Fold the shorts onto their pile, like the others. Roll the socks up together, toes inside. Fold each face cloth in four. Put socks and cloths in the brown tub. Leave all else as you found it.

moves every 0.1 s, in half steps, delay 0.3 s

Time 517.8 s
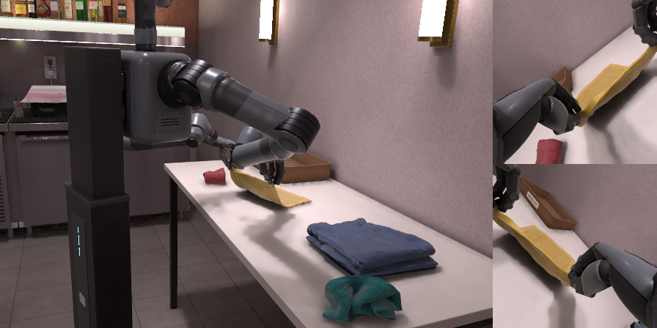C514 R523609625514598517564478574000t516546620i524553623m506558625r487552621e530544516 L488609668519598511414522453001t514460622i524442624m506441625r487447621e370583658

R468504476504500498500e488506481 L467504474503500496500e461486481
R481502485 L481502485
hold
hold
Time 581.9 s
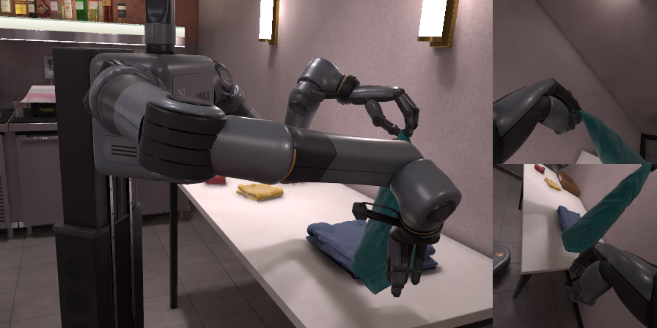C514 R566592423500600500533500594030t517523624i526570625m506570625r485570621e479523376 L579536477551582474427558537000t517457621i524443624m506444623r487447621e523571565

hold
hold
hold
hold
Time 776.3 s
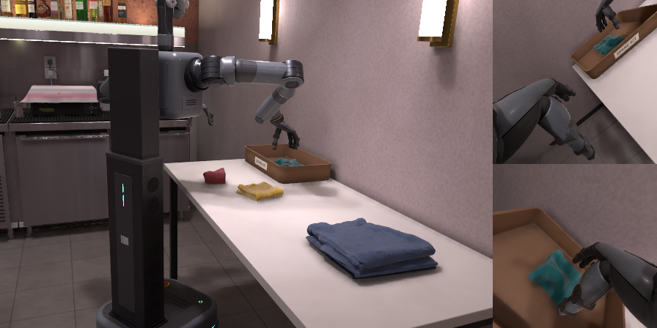C514 R548608771499600500586501550084t517496623i528596625m506597625r483597621e542519678 L444592817500600500405500470096t517513622i529394623m506393625r482393621e335554783

hold
hold
hold
hold
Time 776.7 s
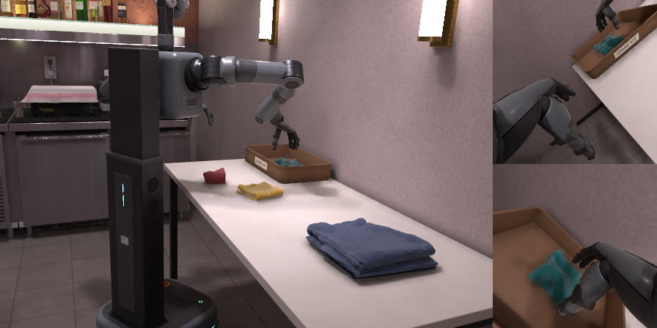C514 R548608771499600500587501550084t517496623i528596625m506597625r483597621e542519678 L444592817500600500405500470096t517513622i529394623m506393625r482393621e335554783

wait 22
R494512505498504505500t500502500
R487522509497506508500t500504501i500499500r500496500
R485528510496508509500t500512502i500494501m500497500
R487528509496508509500t500505500i500496500m500496500
R488526508496508509500t500502500m500496500r500497500
R492524506495508507500t500498499i500499499m500496500r500496500
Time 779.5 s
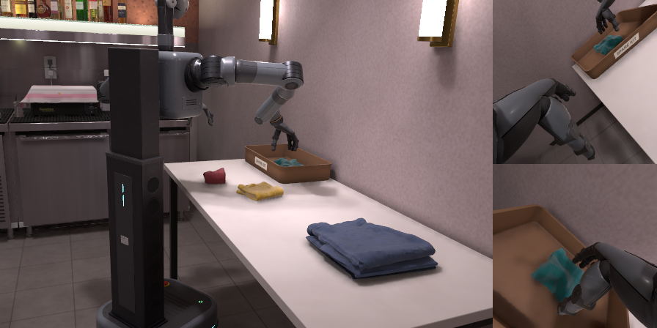C514 R547611772496600499588505548083t517497624i528596625m506597625r483596621e541520680 L444592817500600500405500470096t517513622i529394623m506393625r482393621e335554783

R496524504496506506500i500501500m500500499
R497526504497504504500t500506500i500497500m500498500r500497500
R499526503498504501500t500500499i500498500m500498500r500499500
R499524503500504500500t500503499i500496499m500495500r500498500
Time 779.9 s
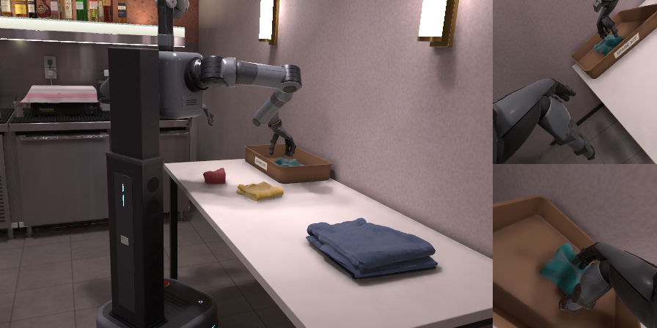C514 R544616774490599496590511543073t517503624i528592625m506593625r483592621e540524685 L444592817500600500405500470096t517513622i529394623m506393625r482393621e335554783

R501524502t500502500i500499500m500498500
R499524503500502500500t500511500i500494500m500496500r500495500e495510512
R501524502500502500500t500503500i500498500m500499500r500497500e495510512
R501522502502502499500t500499500i500499500m500498500r500500499e496512509
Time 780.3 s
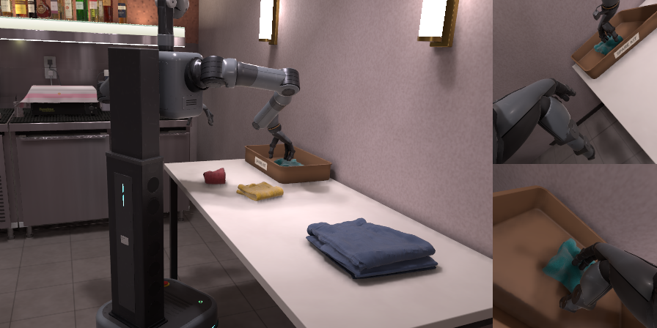C514 R544622774487599494591514539069t517505623i527589625m506590625r484589621e539527687 L444592817500600500405500470096t517513622i529394623m506393625r482393621e335554783

R502514499r500502500
Rr500502500
Rm500501500
R500504500i500501500
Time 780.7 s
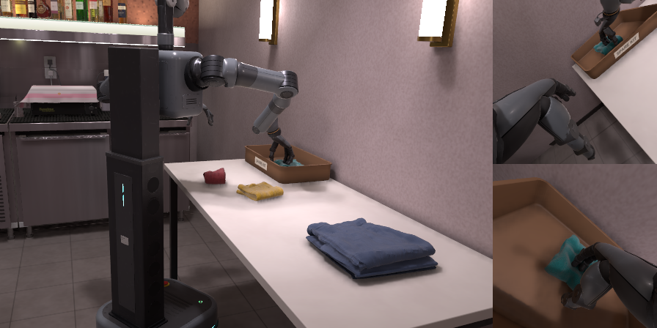C514 R544627775487599495592514538060t517510624i527586625m506587624r484585621e538530690 L443592817500600500405500470096t517513622i529394623m506393625r482393621e335553783

hold
hold
Rm500502501
Ri500502500
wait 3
R499506498
hold
R500504500
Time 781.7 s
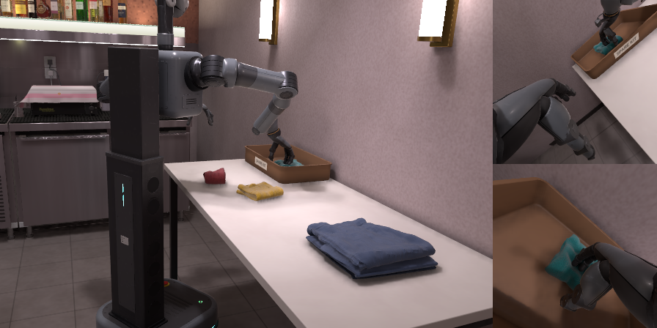C514 R544627775488599495592513538064t517507624i527587625m506587625r484587621e538530690 L443592817500600500405500470096t517513622i529394623m506393625r482393621e335553783

hold
R498504505i500500499
R496504506i500500499
R496504506i500499500
R498504505i500500501r500501499
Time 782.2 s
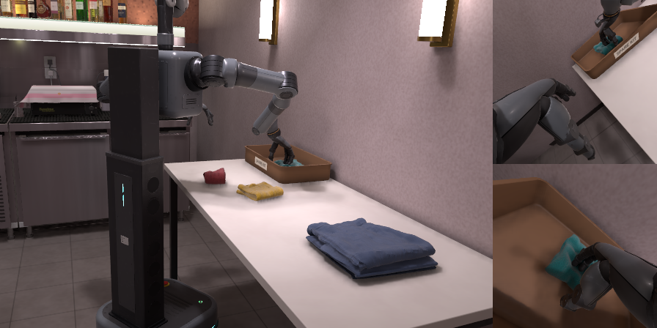C514 R544627775488599495592513538064t517507624i527587625m506587625r484587621e538530690 L443592817500600500405500470096t517513622i529394623m506393625r482393621e335553783

R498504505
R498502505
R498502505
R497502504r500500501
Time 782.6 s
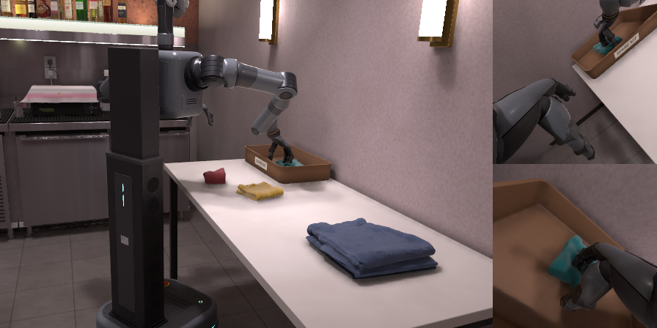C514 R543628777488599495592513538064t517507624i527587624m506587625r484587621e538531691 L443592817500600500405500470096t517513622i529394623m506393625r482393621e335553783

Rr500499501
hold
Rm500501500
hold
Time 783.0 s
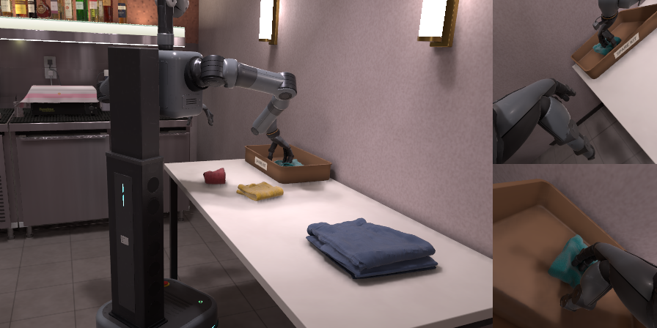C514 R543628778487599495592513538064t517507624i527587625m506587625r484588620e537531692 L444592817500600500405500470096t517513622i529394623m506393625r482393621e335553783

Ri500499500
hold
R500500500
R500492500
R500482500i500499499
R501476502
R500470500t500497500i500503500m500502500r500503500
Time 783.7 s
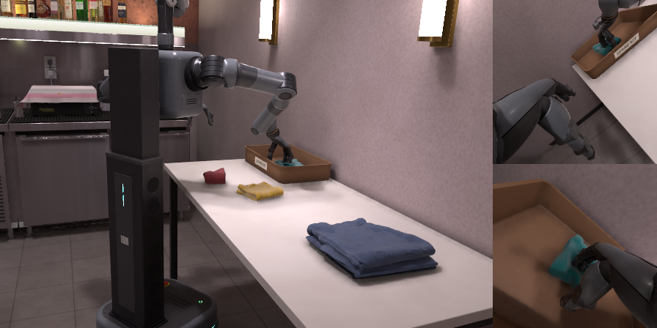C514 R543628778487599495592513538064t517507624i527587625m506588625r484587621e537531692 L444592817500600500405500470096t517513622i529394623m506393625r482393621e335553783

R500464496501494497500
R500460491504486494500m500501500r500502500
R502456481504482491500t500496500i500503500m500503500r500503500
R503452470506482490500t500497500m500502500
